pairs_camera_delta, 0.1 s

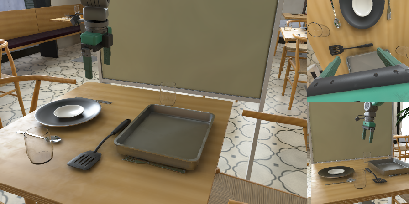R -176 -111 834, -7 85 52, 31 -48 82, 110. Base. Camera 497, 0 -91 -41

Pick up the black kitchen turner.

position x=+1 y=+0 z=+0 rotation rx=+0.0 ry=+0.0 rz=+0.0 | base forward=+18 left=-1 turn_left=+0.0
